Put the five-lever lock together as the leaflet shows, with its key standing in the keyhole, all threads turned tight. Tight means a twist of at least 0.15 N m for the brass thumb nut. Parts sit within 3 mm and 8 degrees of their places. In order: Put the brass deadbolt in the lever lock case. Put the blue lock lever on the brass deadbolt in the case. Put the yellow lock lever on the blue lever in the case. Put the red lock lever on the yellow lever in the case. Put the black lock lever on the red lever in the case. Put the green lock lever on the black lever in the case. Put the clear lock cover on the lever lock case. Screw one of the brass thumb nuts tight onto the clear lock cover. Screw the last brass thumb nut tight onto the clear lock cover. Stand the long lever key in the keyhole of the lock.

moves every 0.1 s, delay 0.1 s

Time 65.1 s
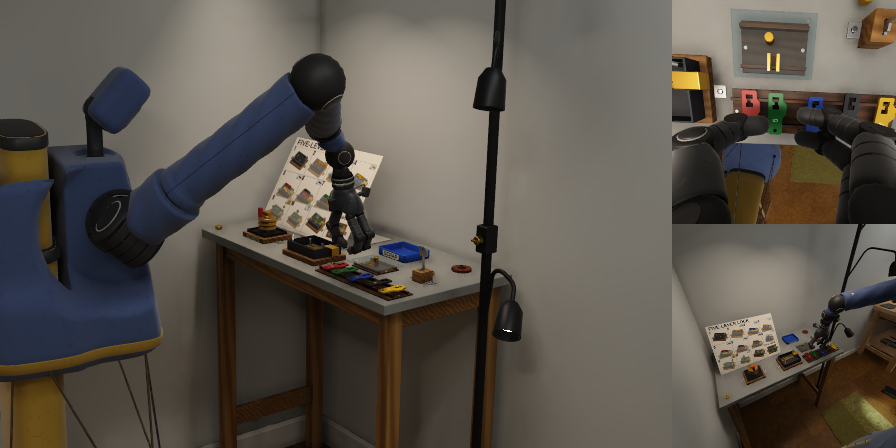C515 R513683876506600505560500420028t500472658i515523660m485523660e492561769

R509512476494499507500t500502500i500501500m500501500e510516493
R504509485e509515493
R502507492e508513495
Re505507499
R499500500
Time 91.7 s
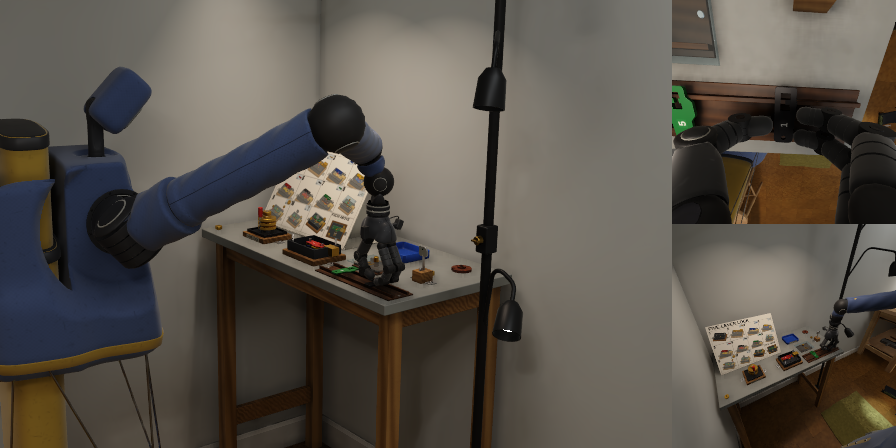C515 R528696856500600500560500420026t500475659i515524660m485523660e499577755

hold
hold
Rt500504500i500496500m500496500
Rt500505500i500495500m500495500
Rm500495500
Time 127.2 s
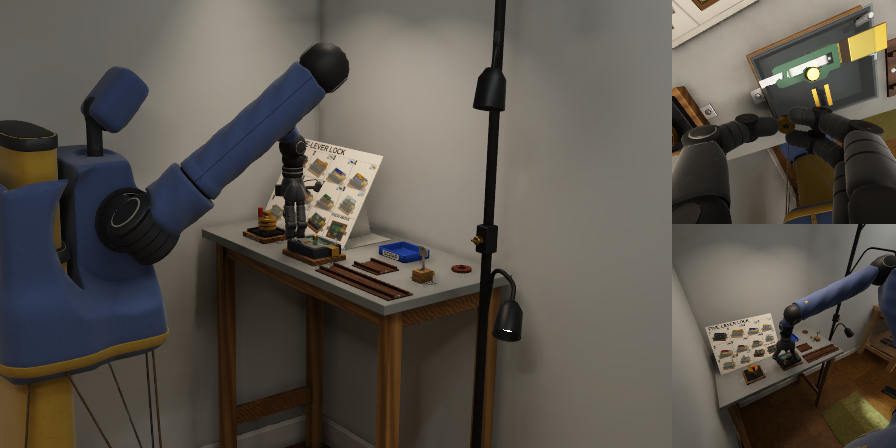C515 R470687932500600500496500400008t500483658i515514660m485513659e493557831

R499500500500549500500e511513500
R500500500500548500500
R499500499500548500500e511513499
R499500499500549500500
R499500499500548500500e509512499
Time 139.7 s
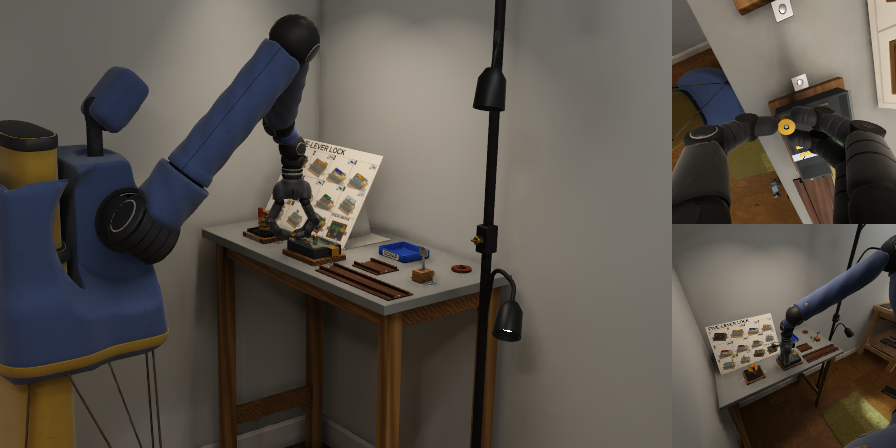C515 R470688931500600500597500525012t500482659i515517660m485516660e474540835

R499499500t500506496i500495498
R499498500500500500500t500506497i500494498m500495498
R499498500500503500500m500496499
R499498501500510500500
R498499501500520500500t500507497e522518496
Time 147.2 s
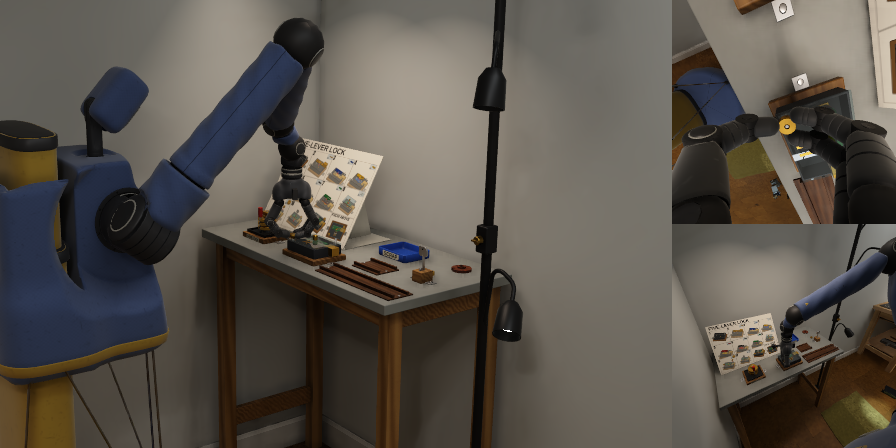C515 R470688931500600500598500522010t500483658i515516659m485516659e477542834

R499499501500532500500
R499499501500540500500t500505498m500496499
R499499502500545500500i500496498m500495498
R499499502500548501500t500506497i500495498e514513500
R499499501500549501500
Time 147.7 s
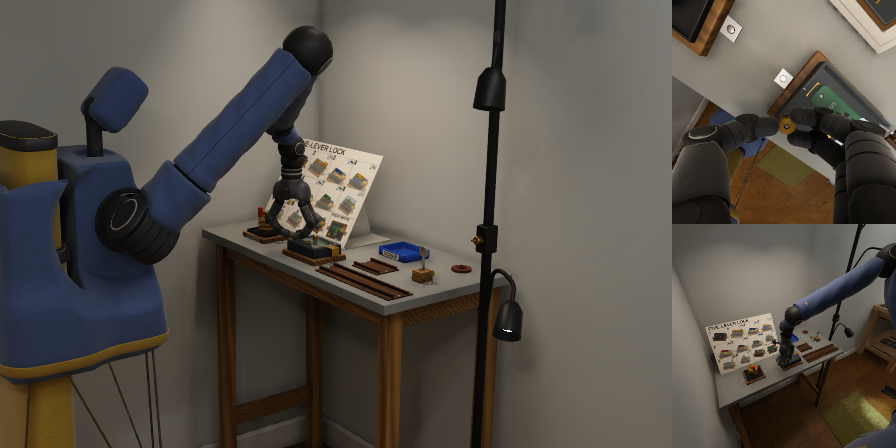C515 R470688932500600500589500454009t500483658i515515659m485515660e484548833

R500499501500549500500t500507497m500495498
R500500501500549500500e513513500
R500500501500549500500
R500499500500548500500
R500500500500548501500e513514498
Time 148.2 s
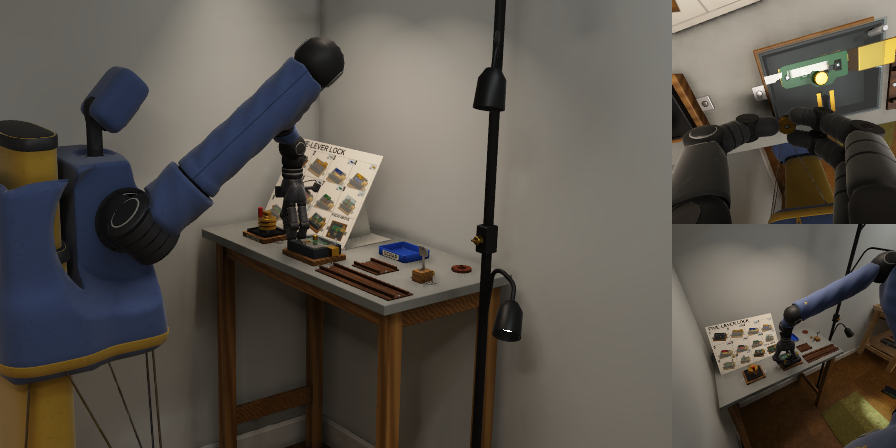C515 R470688932500600500508500400009t500484658i515515659m485515659e491555832

R500500500500549501500
R500499499500549500500e512513498
R500500499500548500500
R499500499500548500500e511512498
R499500499500549500500
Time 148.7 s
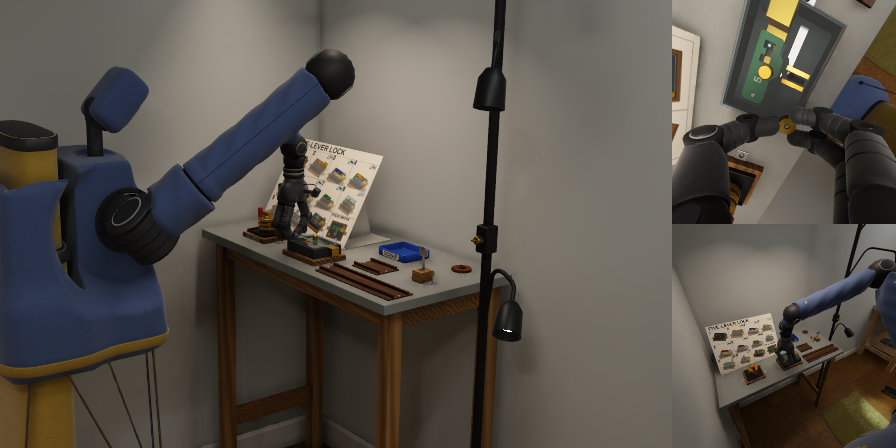C515 R471688932500600500432500426008t500484658i515515659m485515660e497561831

R499500498500549500500e510512499
R498500498500549500500
R498500498500548500500e510513498
R498500499500549500500
R497500499500549500500e509512499
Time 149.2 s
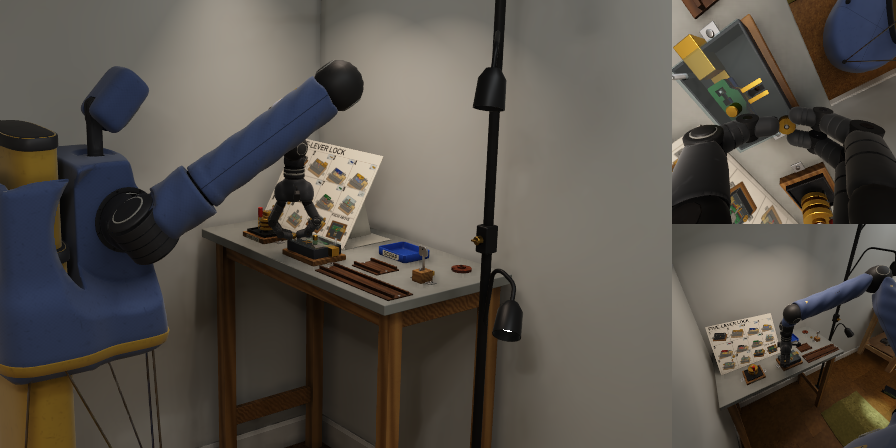C515 R471688931500600500400500509008t500484658i515515659m485515660e501567831

R497500499501548500500
R497500499500548500500e508511499
R497500499500549500500
R496500499500548500500e507511500
R496500500500549500500e507511500
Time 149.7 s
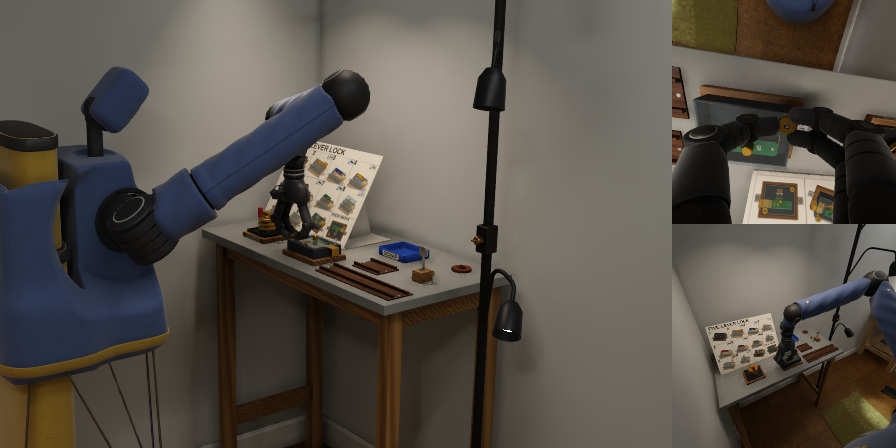C515 R471688930500600500447500585008t500484658i515515659m485515659e505573830

R496500500500548500500e504506501
R496500500500546500500e497494500
R496500501500542500500e497494500
R497500501500532500500e501502500
R498499501500519500500t500504498i500497499m500496499
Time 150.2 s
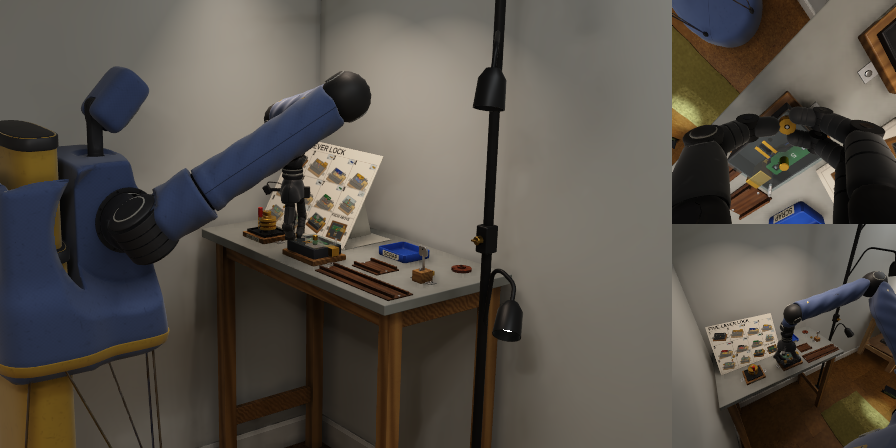C515 R470688930500600500528500596008t500484658i515515659m485515660e505572830

R498499501500504500500t500501500i500499500m500499500
R498499501500490500500t500499500i500501500m500501500
R499498500500475500500t500498500i500502500m500502500e498495498
R499498500500463500500t500497500i500503500m500504500
R499497500500456499500e494491499
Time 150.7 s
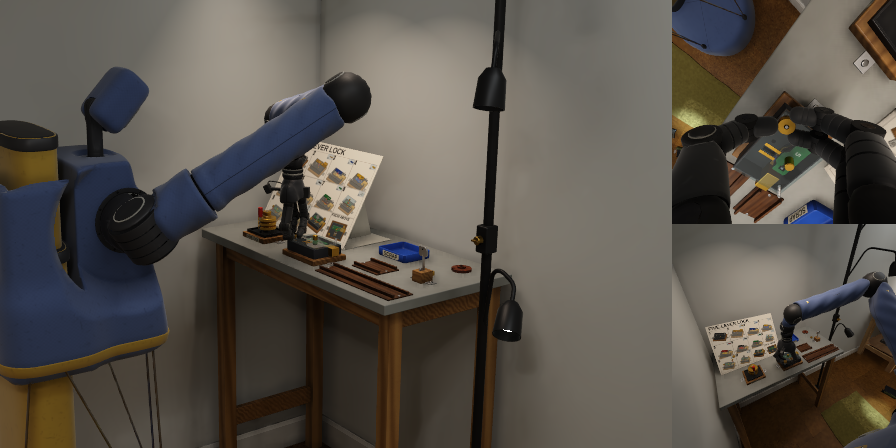C515 R471688930500600500513500599012t500482658i515517660m485516660e504571830

R500497500500454499500
R500497501500452499500e493490499
R500498501500452500500
R499498501499452500500i500501500e493490501
R499499501500452499500t500499500
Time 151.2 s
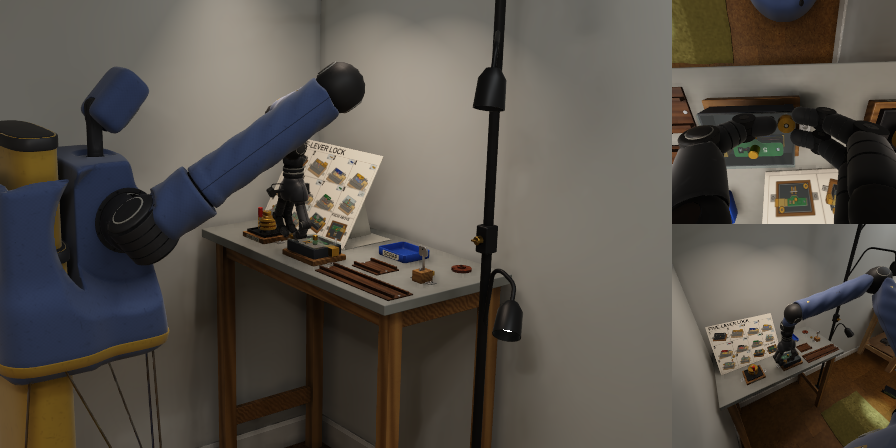C515 R471687931500600500432500573016t500480658i515518660m485519660e500565830

R499499501500452499500e492490501
R499499501500451500500i500501500
R499498502500452499500m500501500e492490502
R499498502500452499500
R499499501500452499500e491490502
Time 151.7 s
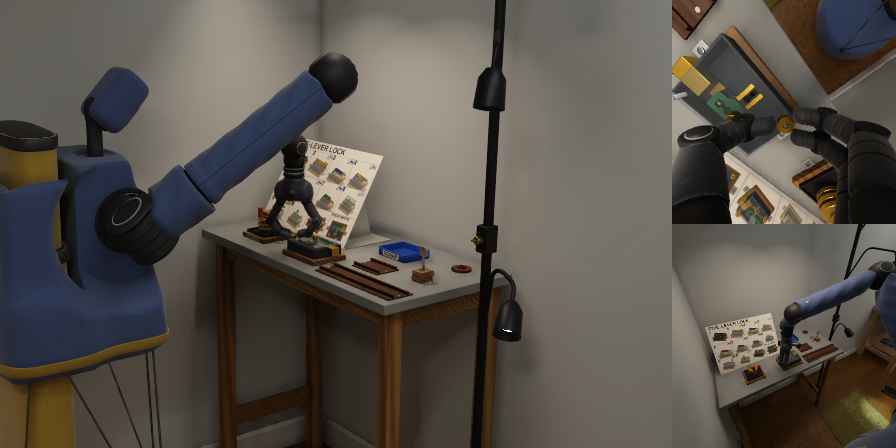C515 R471687931500600500400500491018t500479658i515520660m485519660e495559831

R499499501500452499500
R498498501500452500500e490490502
R497499501499452500500
R498499501500452499500
R498498501500452499500e489489502
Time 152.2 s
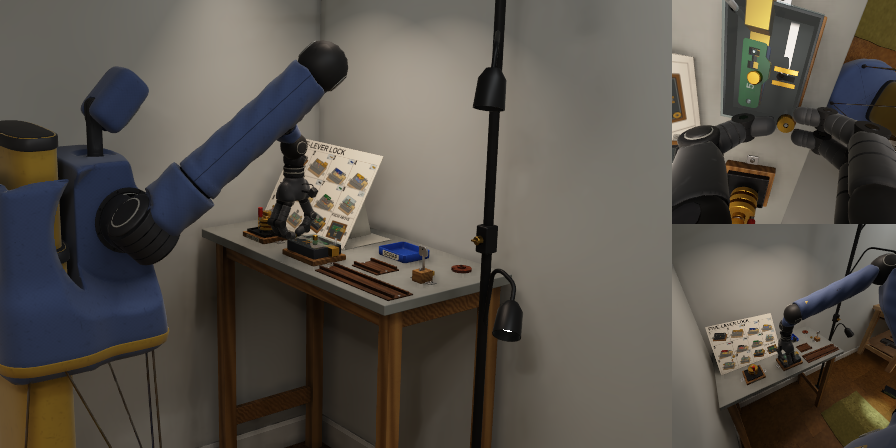C515 R471687932500600500446500416018t500479658i515520660m485520660e489553832

R498498500500452499500
R497498501500451500500e488489503
R497499500500451500500
R498499500500450499500e487489503
R498499499500449499500
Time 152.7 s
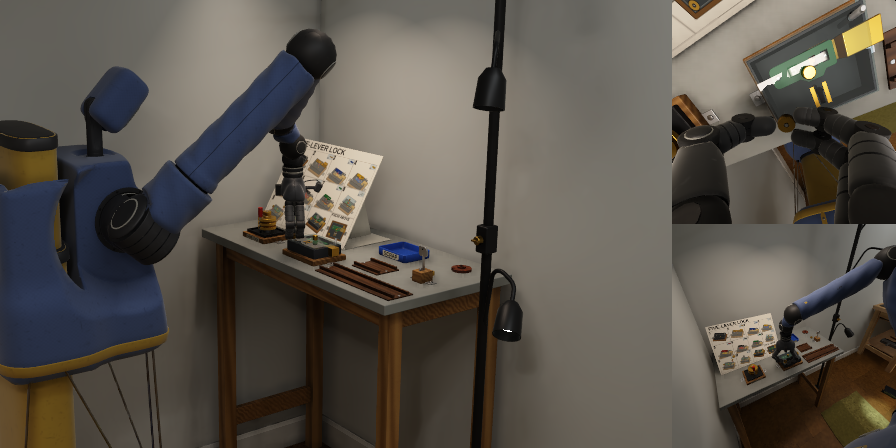C515 R470687932500600500543500410018t500479658i515520660m485520660e482546833

R497498500500450500500e487490503
R498499499500450500500
R498500499500451499500e494495503
R499500499500454499500e514511498
R499500499500459500500t500505500i500495500m500495500e520517496
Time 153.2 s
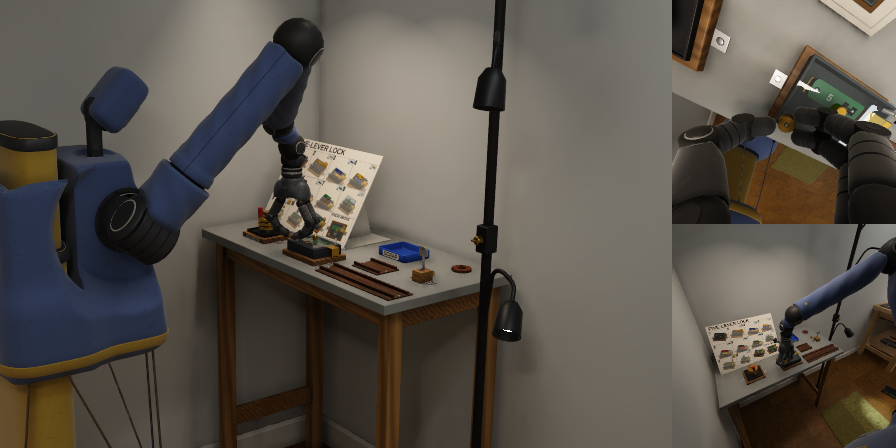C515 R470687931500600500596500472018t500479658i515520660m485520660e479543834

R500502499500469500500
R498500500500480499500t500505500m500495500
R497498500499491499500t500500499i500501500m500500499
R498499500t500502498i500498498m500499498
R499500500500500500500t500504497i500495497m500496497
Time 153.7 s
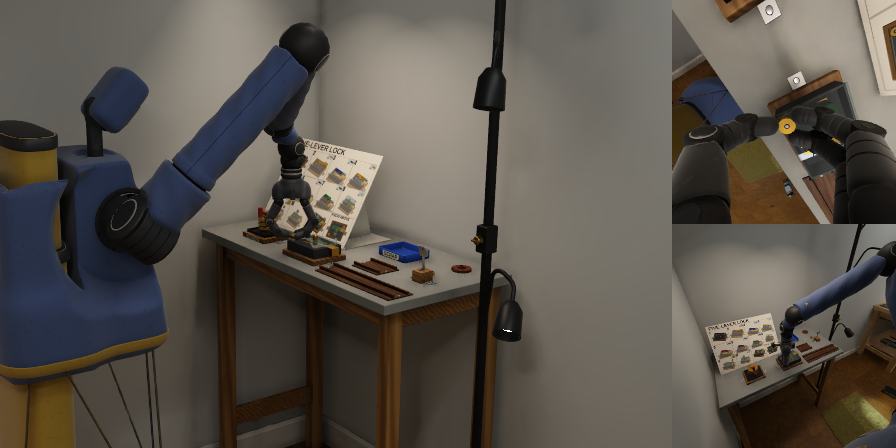C515 R470688931500600500599500513012t500482658i515518661m485517660e480544834

Rt500503499i500496498m500497499
R499498500500502500500t500503499i500496499
R499498501500509500500t500504499m500497500
R499499501500518500500t500504498i500495498m500497499
R499499501500530500500t500505498m500496499
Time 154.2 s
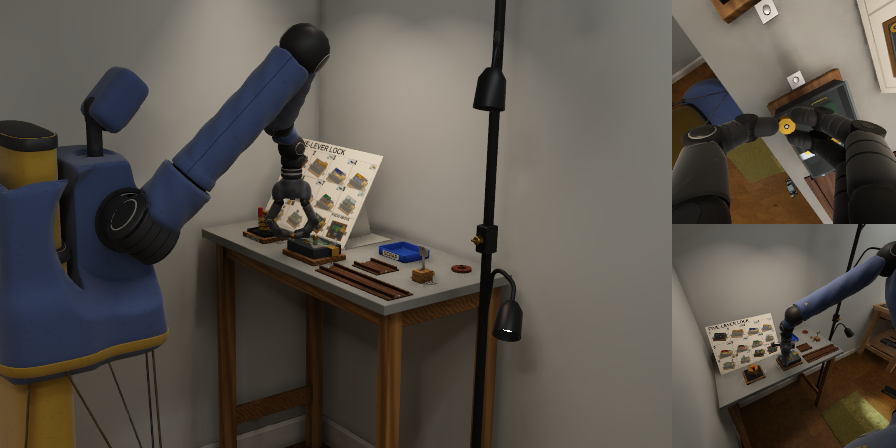C515 R470688931500600500600500504009t500483658i515515660m485515660e481546833

R499499501500540500500i500495498m500496498
R499499502501546500500t500506497i500495498m500496498e514513498
R499499501501549500500
R499499501500549501500m500496498e514513499
R500499501500550501500i500494497
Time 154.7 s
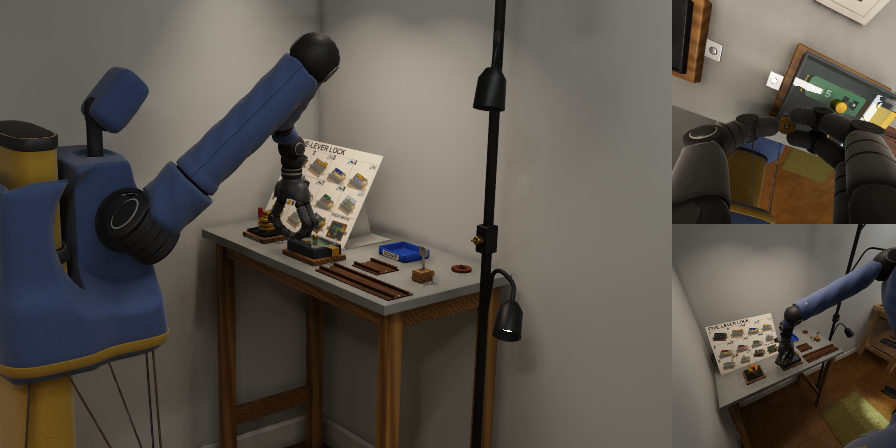C515 R470688932500600500572500431008t500484658i515515660m485514659e488552832

R500499501500550500500
R500499500500550500500e512514499
R500499500500550500500
R500499500500550500500e511513499
R500499500500550500500
